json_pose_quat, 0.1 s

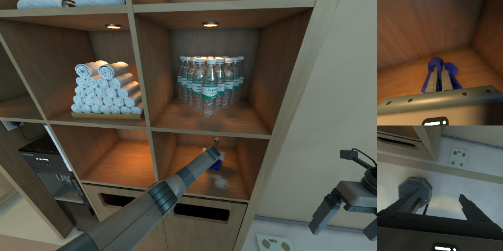R 382 -384 1074, 0 0 -100, 0 -100 0, 128. L 912 -94 876, 78 -16 -61, -21 -98 -1, 8. Base. Head 6 29. Camera 144 7 1508, 87 9 -48, 10 -99 0
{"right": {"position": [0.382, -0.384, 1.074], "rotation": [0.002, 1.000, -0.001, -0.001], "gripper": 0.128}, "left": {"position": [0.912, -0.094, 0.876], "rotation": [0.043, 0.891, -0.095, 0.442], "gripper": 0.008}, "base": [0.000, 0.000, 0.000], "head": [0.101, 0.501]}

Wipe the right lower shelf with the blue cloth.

{"right": {"position": [0.383, -0.384, 1.074]}, "left": {"position": [0.905, -0.159, 0.869], "rotation": [0.075, 0.886, -0.156, 0.429], "gripper": 0.004}}
